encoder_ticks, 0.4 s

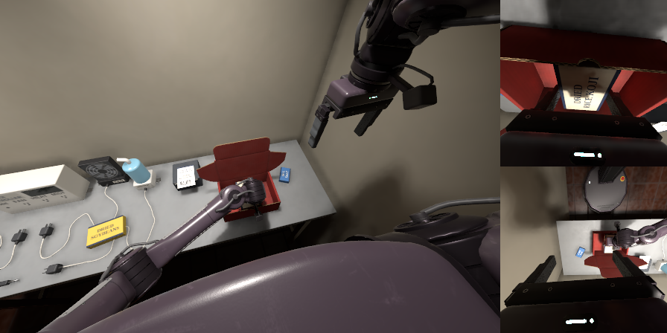R joints 11 140 16 130 -68 53 144, 333 -294 470, 0 0 -100, 0 100 0, 110. L joints 31 2 -69 79 -23 -77 88, 459 -120 64, 45 -3 -89, 7 100 0, 84. Torso joints 878. Base. Camera 125 -25 739, 56 -18 -81, -30 -95 0
2171,3646,2225,3529,1275,2656,3684,110,2400,2070,1263,2952,1785,1177,3048,84,878,0,0,2048

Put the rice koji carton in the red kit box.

2171,3645,2225,3530,1275,2655,3684,110,2424,2063,1197,2876,1810,1248,3083,103,878,0,0,2048
